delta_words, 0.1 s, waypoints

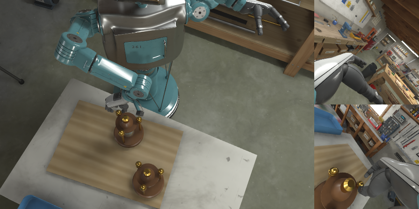R -158 1246 542, 0 100 0, -100 0 5, 18, tips 15 24 124, 16 70 125, 7 43 73. L 410 937 720, 37 15 -92, -89 -23 -40, 96, tips 15 12 123, 21 -106 124, 4 -106 125. Camera 1437, 0 91 42, 100 0 0

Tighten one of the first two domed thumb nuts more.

R up 40 near 20 tipaway 0 open 1t500500500i499499500m500500501 L right 0 ccw 1
